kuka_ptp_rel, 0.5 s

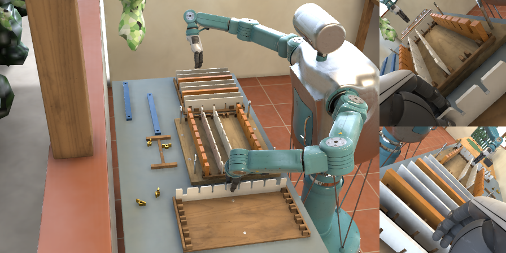R joints 97 66 -75 42 116 -108 -108, 481 -541 894, 0 0 -100, 0 100 0, 19, tips 15 30 124, 23 63 125, 6 64 126. L joints 117 61 -116 89 134 -64 -78, 514 299 850, 0 0 -100, 0 100 0, 0, tips 15 -40 124, 24 -55 126, 6 -55 125. Torso joints 187. Base. Camera 885 1473 1933, -15 -81 -56, -99 17 2

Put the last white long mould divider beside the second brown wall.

L: PTP_REL {A1 2.60, A2 0.53, A3 1.47, A4 0.48, A5 -0.21, A6 -3.07, A7 2.48}
L: GRIP(0.0)
L: SET_thumb({thumb_x 0.0, thumb_y -1.0, thumb_z -0.4})
L: SET_index({index_x -0.4, index_y 1.2, index_z -0.8})
L: SET_middle({middle_x -0.3, middle_y 1.3, middle_z -0.3})
